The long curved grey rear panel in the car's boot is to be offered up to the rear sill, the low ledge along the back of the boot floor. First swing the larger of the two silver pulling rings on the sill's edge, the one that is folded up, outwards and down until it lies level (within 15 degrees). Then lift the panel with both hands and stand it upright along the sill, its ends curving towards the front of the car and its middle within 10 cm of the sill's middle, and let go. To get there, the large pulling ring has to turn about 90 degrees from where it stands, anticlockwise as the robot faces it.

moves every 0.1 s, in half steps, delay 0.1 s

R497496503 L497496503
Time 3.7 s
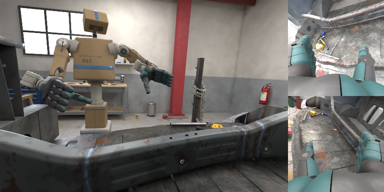C511 R423536410593531482490475404156t500404681i543593684m514593684r486593684l457593684e337526500 L528521482558550435418537456157t500597680i543407683m514407683r486407683l457407683e522495600

L507510507508504497500
L522530512521510489500
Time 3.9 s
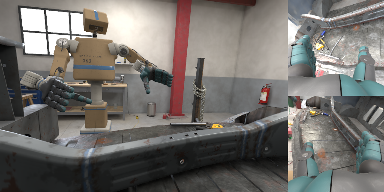C511 R423536410593531482490475404156t500404681i543593684m514593684r486593684l457593684e337526500 L528522482558551436418539458157t500597680i543407683m514407683r486407683l457407683e523494601

L536550522533516484500
L547562532543522480500
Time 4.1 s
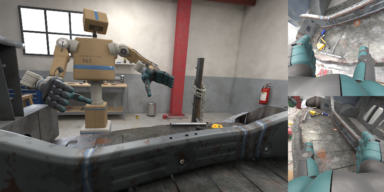C511 R423536410593531482490475404156t500404681i543593684m514593684r486593684l457593684e337526500 L532528484557555439419549468157t500597680i543407683m514407683r486407683l457407683e524490602

L549568544549526479500
L548568554550528481500
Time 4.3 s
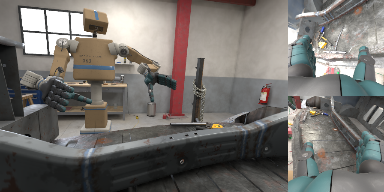C511 R423536410593531482490475404156t500404681i543593684m514593684r486593684l457593684e337526500 L538536488556561444421560486157t500597680i543407683m514407683r486407683l457407683e526484604

L545564560550528481500
L543562566550530481500
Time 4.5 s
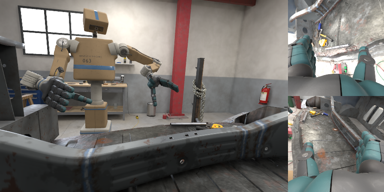C511 R423536410593531482490475404156t500404681i543593684m514593684r486593684l457593684e337526500 L544544495555567451425566507157t500597680i543407683m514407683r486407683l457407683e528478606

L537560569550532483500
L537558572549534485500
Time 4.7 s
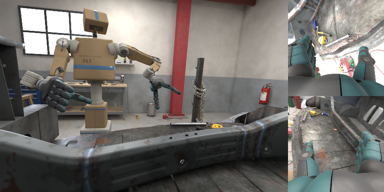C511 R423536410593531482490475404156t500404681i543593684m514593684r486593684l457593684e337526500 L548551502554572457432568528157t500597680i543407683m514407683r486407683l457407683e528474607

L537558575549536488500
L538556578548536489500
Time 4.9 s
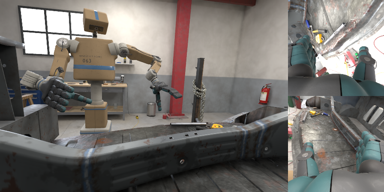C511 R423536410593531482490475404156t500404681i543593684m514593684r486593684l457593684e337526500 L552558510552577464441563550157t500597680i543407683m514407683r486407683l457407683e528471609

L540556577548538489500
L543556574545538492500
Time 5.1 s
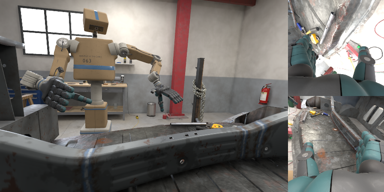C511 R423536410593531482490475404156t500404681i543593684m514593684r486593684l457593684e337526500 L557565519550581470452555568157t500597680i543407683m514407683r486407683l457407683e528470611

L546558571544538497500
L550560564540540498500
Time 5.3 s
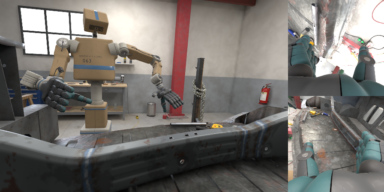C511 R423536410593531482490475404156t500404681i543593684m514593684r486593684l457593684e337526500 L562572527548585477464543583157t500597680i543407683m514407683r486407683l457407683e526471613

L554560554533538500500
L551560541527534503500
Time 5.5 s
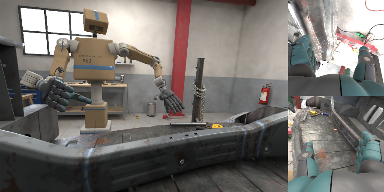C511 R423536410593531482490475404156t500404681i543593684m514593684r486593684l457593684e337526500 L568579533544588481477531592157t500597680i543407683m514407683r486407683l457407683e525475614

L544552529519528503500
L532540515510520504500
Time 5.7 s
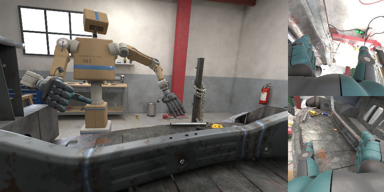C511 R423536410593531482490475404156t500404681i543593684m514593684r486593684l457593684e337526500 L574586536541590483487524596157t500597680i543407683m514407683r486407683l457407683e523481613

L517524508506512503500
hold
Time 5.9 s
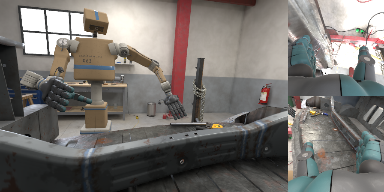C511 R423536410593531482490475404156t500404681i543593684m514593684r486593684l457593684e337526500 L576590537539591484491521597157t500597680i543407683m514407683r486407683l457407683e522484612

hold
L497494503
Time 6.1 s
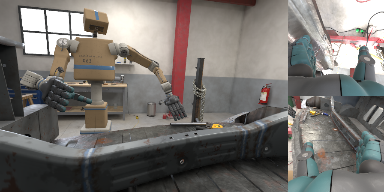C511 R423536410593531482490475404156t500404681i543593684m514593684r486593684l457593684e337526500 L576590537539591484492521597157t500597680i543407683m514407683r486407683l457407683e522484612

hold
hold
hold
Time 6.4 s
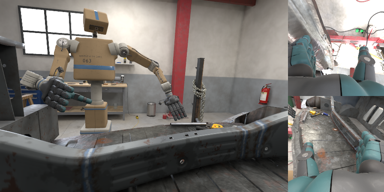C511 R423536410593531482490475404156t500404681i543593684m514593684r486593684l457593684e337526500 L576590537539591484492521597157t500597680i543407683m514407683r486407683l457407683e522484612

L497492503
hold
hold
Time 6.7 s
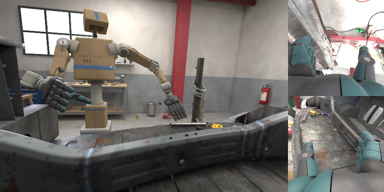C511 R423536410593531482490475404156t500404681i543593684m514593684r486593684l457593684e337526500 L576589537539591484492521597157t500597680i543407683m514407683r486407683l457407683e523483613

hold
L509506505
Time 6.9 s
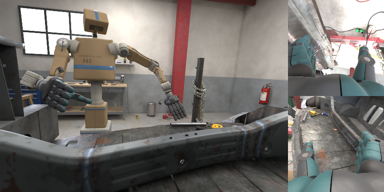C511 R423536410593531482490475404156t500404681i543593684m514593684r486593684l457593684e337526500 L576589537539591484492521597157t500597680i543407683m514407683r486407683l457407683e523483613

L519518509
L520524510
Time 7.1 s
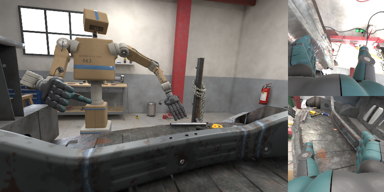C511 R423536410593531482490475404156t500404681i543593684m514593684r486593684l457593684e337526500 L578591538539591484492521597157t500597680i543407683m514407683r486407683l457407683e522486612

L522524512500498497500
L522522512
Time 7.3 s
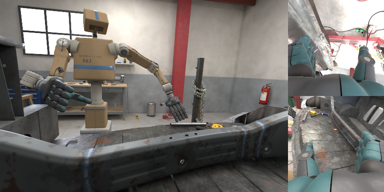C511 R423536410593531482490475404156t500404681i543593684m514593684r486593684l457593684e337526500 L580594538539591484491521597157t500597680i543407683m514407683r486407683l457407683e521489611

L520520513499500499500
L514518518
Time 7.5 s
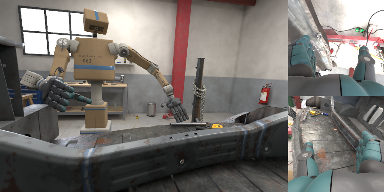C511 R423536410593531482490475404156t500404681i543593684m514593684r486593684l457593684e337526500 L583597540539591484491521597157t500597680i543407683m514407683r486407683l457407683e520492610

L508514529
L500506535
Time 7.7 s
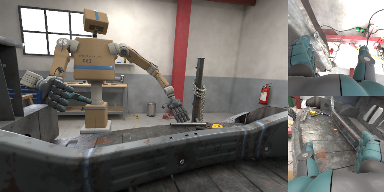C511 R423536410593531482490475404156t500404681i543593684m514593684r486593684l457593684e337526500 L585599542539590483491522597157t500597680i543407683m514407683r486407683l457407683e519492611

L495502538
L492500536
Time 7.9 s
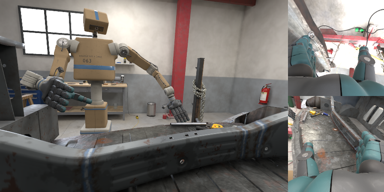C511 R423536410593531482490475404156t500404681i543593684m514593684r486593684l457593684e337526500 L585600546539590483491522597157t500597680i543407683m514407683r486407683l457407683e518491613

L492502533
L493508523
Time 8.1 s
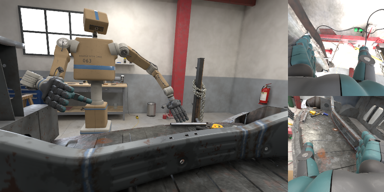C511 R423536410593531482490475404156t500404681i543593684m514593684r486593684l457593684e337526500 L584601549540590483491522597157t500597680i543407683m514407683r486407683l457407683e518490615

L495512514
L497506506
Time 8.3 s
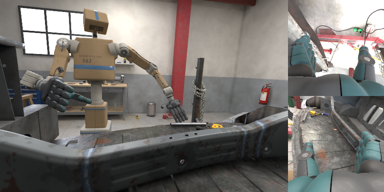C511 R423536410593531482490475404156t500404681i543593684m514593684r486593684l457593684e337526500 L583602552539590483491522597157t500597680i543407683m514407683r486407683l457407683e517492616

L497496503
L493480502
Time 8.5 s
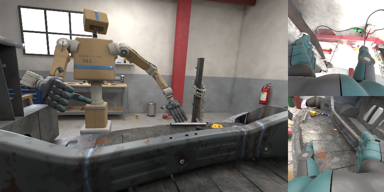C511 R423536410593531482490475404156t500404681i543593684m514593684r486593684l457593684e337526500 L584603552540590483491522597157t500597680i543407683m514407683r486407683l457407683e517492616

L490464502
L487450502
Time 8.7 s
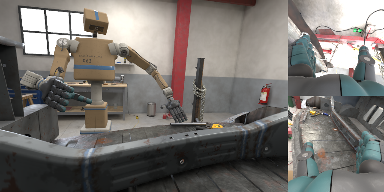C511 R423536410593531482490475404156t500404681i543593684m514593684r486593684l457593684e337526500 L583601552540590483491522597157t500597680i543407683m514407683r486407683l457407683e518488617

L485444502
L483446501
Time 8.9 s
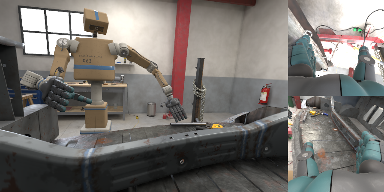C511 R423536410593531482490475404156t500404681i543593684m514593684r486593684l457593684e337526500 L582595552540590483491522597157t500597680i543407683m514407683r486407683l457407683e520481618

L485454502
L490472502
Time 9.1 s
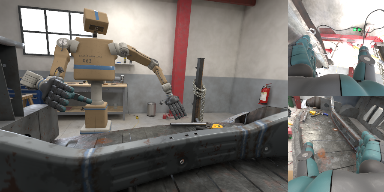C511 R423536410593531482490475404156t500404681i543593684m514593684r486593684l457593684e337526500 L580590552540590483491522597157t500597680i543407683m514407683r486407683l457407683e523474618

L496488502
hold
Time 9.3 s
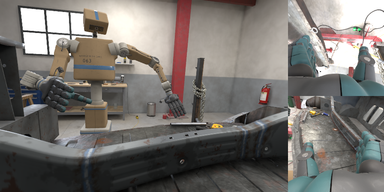C511 R423536410593531482490475404156t500404681i543593684m514593684r486593684l457593684e337526500 L579588552540590483491522597157t500597680i543407683m514407683r486407683l457407683e523473618

hold
R492488506499500501500t500505500i500495500m500495500r500495500l500495500 L488478478496500502500t500494500i500506500m500506500r500506500l500506500
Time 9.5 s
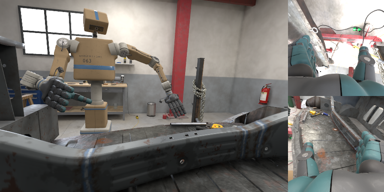C511 R423536410593531482490475404156t500404681i543593684m514593684r486593684l457593684e337526500 L580588552540590483491522597157t500597680i543407683m514407683r486407683l457407683e523473618

R486478509496500504500t500511500i500489500m500489500r500489500l500489500 L478460450493498502500t500489500i500511500m500511500r500511500l500511500
R483474509495500506500t500511500i500489500m500489500r500489500l500489500 L470446432492498500500t500488500i500512500m500512500r500512500l500512500
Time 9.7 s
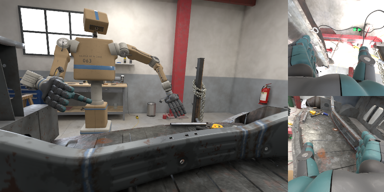C511 R422534410593532482490474404156t500407681i543590684m514590684r486590684l457590684e336527500 L578586548539590481491524597157t500594681i543410684m514410684r486410684l457410684e525469616

R485476511495500506500t500510499i500489500m500489500r500489500l500489500 L465440422489500501500t500490500i500511500m500511500r500511500l500511500
R484472512495500506500t500509499i500489500m500489500r500489500l500489500 L464438418487500502500t500490499i500511500m500511500r500511500l500511500
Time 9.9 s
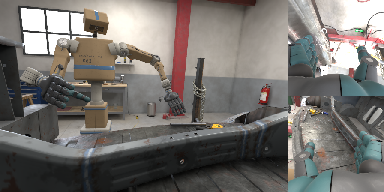C511 R421532411592534481490472404142t500414681i543582684m514582684r486582684l457582684e335527501 L575580540539590479490527596142t500586681i543418684m514418684r486418684l457418684e528465613

R482470514496500507500t500510499i500489499m500489499r500489499l500489499 L465438417489500503500t500490500i500511500m500511500r500511500l500511500
R482466514496500507500t500510499i500490499m500490499r500490499l500490499 L465436420489500503500t500490500i500511500m500511500r500511500l500511500
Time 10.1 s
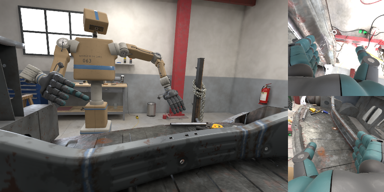C511 R419529412591536480491470405130t500419681i543575684m514575684r486575684l457575684e334527501 L571574530538589475490531594130t500581681i543425684m514425684r486425684l457425684e530460608

R482464516493500507500t500510500i500490500m500490500r500490500l500490500 L464436418487502502500t500490500i500511500m500511500r500511500l500511500
R481464515492502509500t500510500i500495500m500495500r500495500l500495500 L464436418487502502500t500490500i500511500m500511500r500511500l500511500
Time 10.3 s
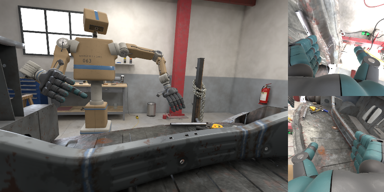C511 R417526413590538479492468406118t500425681i543569683m514569683r486569683l457569683e333528502 L568567521537588471489535593118t500575681i543432684m514432684r486432684l457432684e533455603

R480464517495502509500t500504500i500495500m500495500r500495500l500495500 L465436420487500502500t500490500i500511500m500511500r500511500l500511500
R480464517495500509500t500504500 L466438418487500502500t500490500i500504500m500504500r500504500l500504500
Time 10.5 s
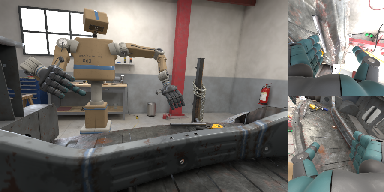C511 R415522415588541477492465407109t500430681i543565684m514565684r486565684l457565684e332528502 L564560511537587467489539591106t500570681i543438684m514438684r486438684l457438684e534452599

R478464515493500510500t500500499i500499500m500499500r500499500l500499500 L465440417487500502500t500490500i500504500m500504500r500504500l500504500
R479464514493502507500t500506500i500498500m500498500r500498500l500498500 L463442415487500502500t500499500i500501500m500501500r500501500l500501500
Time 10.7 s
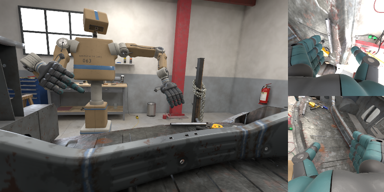C511 R413519416587543476493463407106t500431681i543563683m514563683r486563683l457563683e331528502 L561554502536586463488543590098t500565681i543442684m514442684r486442684l457442684e535453596

R481464515493502507500t500501500i500499500m500499500r500499500l500499500 L463444415486500501500t500492500i500506500m500506500r500506500l500506500
R481466515495502509500t500503500i500498500m500498500r500498500l500498500 L462446414486500501500t500498500i500503500m500503500r500503500l500503500
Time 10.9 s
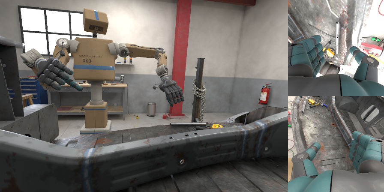C511 R411515417585545474493460408104t500433680i543563683m514563683r486563683l457563683e330528501 L557548492536584460488547588094t500563681i543443684m514443684r486443684l457443684e535459594

R481464515493502510500t500501500i500501500m500501500r500501500l500501500 L462448411486500501500t500497500
R481464515493502510500 L463452410485500502500t500498500i500501500m500501500r500501500l500501500
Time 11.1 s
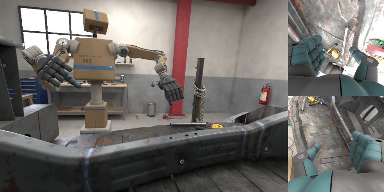C511 R409512419583548472493458409103t500433680i543562683m514562683r486562683l457562683e330527501 L553543482535583456487551585089t500560681i543446684m514446684r486446684l457446684e535469591

R479464514495502509500i500501500m500501500r500501500l500501500 L462454408483500501500t500489499i500505499m500505499r500505499l500505499
R479464514495504509500 L460458410484500499500t500501500i500500499m500500499r500500499l500500499
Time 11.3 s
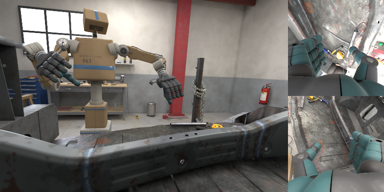C511 R407508420581550469494455411103t500434680i543563683m514563683r486563683l457563683e329526499 L549538472534580452487555582088t500559681i543446684m514446684r486446684l457446684e533480585

R480464517493504507500 L460460407485500502500t500500499
R480464517493504507500 L460462407485500502500i500497500m500497500r500497500l500497500
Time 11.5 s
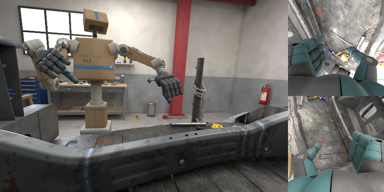C511 R405504421579552467494453412103t500434680i543563683m514563683r486563683l457563683e328526499 L545534461534578448486559579083t500557681i543447683m514447683r486447683l457447683e530491577

R480464517493502510500 L459464406483500501500
R480464517493502510500 L459468406483500501500
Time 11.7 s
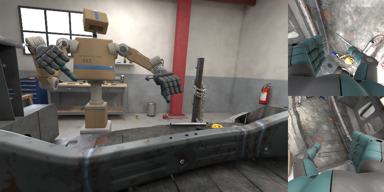C511 R403501423576554464494451413103t500434680i543563683m514563683r486563683l457563683e327525497 L541530450533576443486563576086t500558680i543446683m514446683r486446683l457446683e526500567

R480464517495504509500 L460472404483500501500
R480466517495504509500 L460476404483498501500
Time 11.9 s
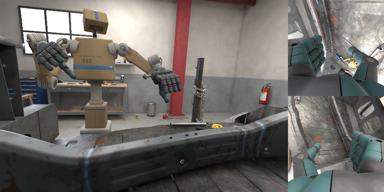C511 R401497424574556462495448415103t500434680i543563683m514563683r486563683l457563683e327523495 L537527439532572439485567572087t500558680i543446683m514446683r486446683l457446683e520507557

R479466514495504509500 L459478406483498501500
R481464515493504507500 L459480406483500501500
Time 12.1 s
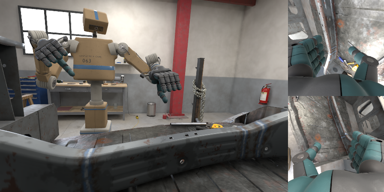C511 R399494426571557459495446416103t500434680i543563683m514563683r486563683l457563683e326522494 L533525428532569435484571568087t500558680i543445683m514445683r486445683l457445683e513512546

R481466515493504507500 L457482404485500502500
R481468515495504509500 L459482403483500501500
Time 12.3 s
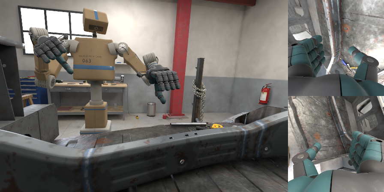C511 R397490427569558457495444417103t500434680i543563683m514563683r486563683l457563683e325520492 L528524417532566432484575564087t500558680i543445683m514445683r486445683l457445683e506514537

R482468514495504509500 L460484404483498501500
R484470515495504506500 L460484404482498502500
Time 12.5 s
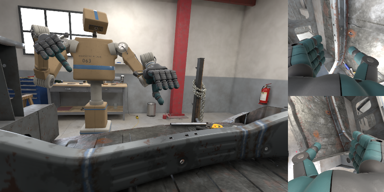C511 R395487428566560454496442418103t500434680i543563683m514563683r486563683l457563683e325518490 L524522406531562428483578560087t500558680i543445683m514445683r486445683l457445683e499515528

R484472512495504506500 L459484406482500502500
R485476511495504506500 L462484411483500501500
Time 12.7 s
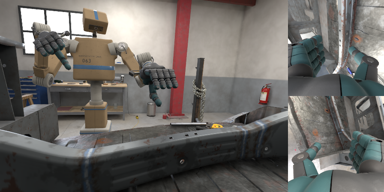C511 R393484429564560452495440420103t500434680i543563683m514563683r486563683l457563683e325517488 L520521395531558425482581555087t500558680i543445683m514445683r486445683l457445683e493514520

R488480510497502506500 L465486417483498501500
R491482510497502503500 L471488431486498501500
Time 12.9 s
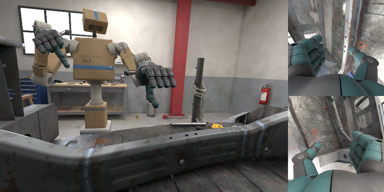C511 R392482430562561450496439421103t500434680i543563683m514563683r486563683l457563683e325516487 L515519384531554422481584551087t500558680i543445683m514445683r486445683l457445683e487512513

R489484509497502503500 L478490447490500502500
R493488507 L490492475
